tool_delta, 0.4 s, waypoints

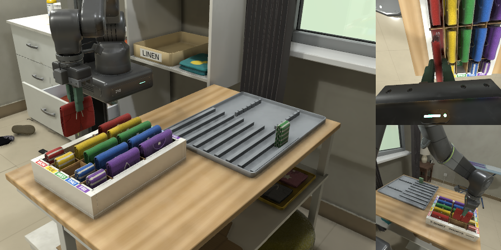R -307 440 980, 0 100 0, 78 0 -62, 15. Base. Camera 638, 0 45 89, 100 -1 0

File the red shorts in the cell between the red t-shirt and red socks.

R501501509500500500495 B500500500
